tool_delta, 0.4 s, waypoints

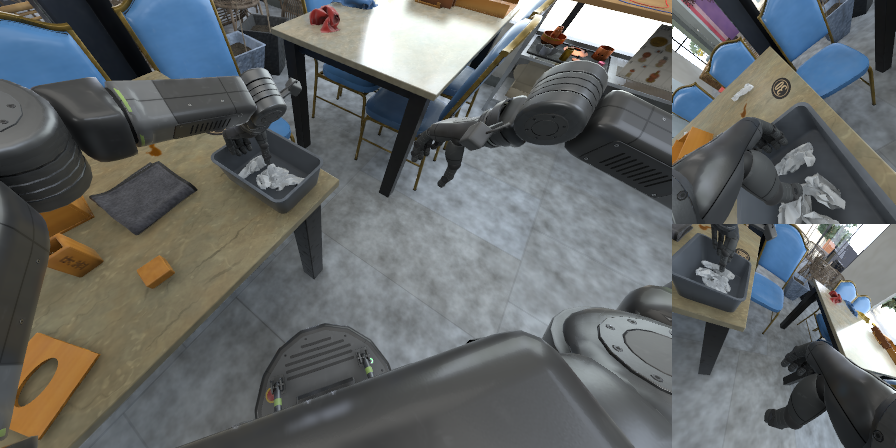R 217 347 352, 0 100 0, -47 0 88, 68, tips 15 5 125, 21 88 126, 4 88 126, -12 89 122, -28 89 109. L -197 431 471, 1 100 0, 80 -1 -60, 61, tips 15 -8 125, 21 -83 126, 4 -85 126, -14 -86 123, -27 -87 110. Base. Camera 497, 3 86 51, 100 -4 0

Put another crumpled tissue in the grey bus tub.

R500500500500500500501t500500500i500500500m501500500r500500500l500502500 L473503442500500506507t500503500i500494500m500497499r501497499l499497499 B500500500
